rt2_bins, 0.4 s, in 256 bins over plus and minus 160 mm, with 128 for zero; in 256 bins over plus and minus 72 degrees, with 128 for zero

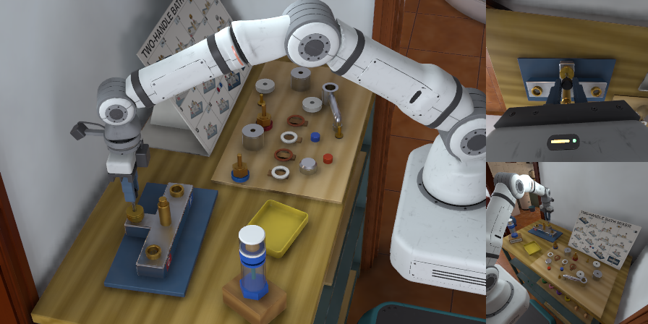R 689 252 130, 0 0 -100, 18 -98 0, 21. Camera 106 1329 1230, 23 -72 -65, -96 -28 -3

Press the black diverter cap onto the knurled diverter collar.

0 128 129 119 128 128 128 231
